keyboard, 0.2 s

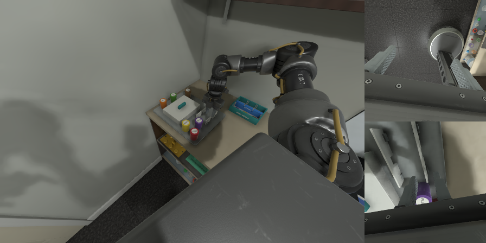R 170 535 514, 0 100 0, 72 0 -70, 32. L -467 264 -87, 0 100 0, 83 0 56, 110. Base. Head -34 50. Camera 632, 0 77 64, 100 0 0

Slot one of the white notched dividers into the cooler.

R> a2 f21 w1
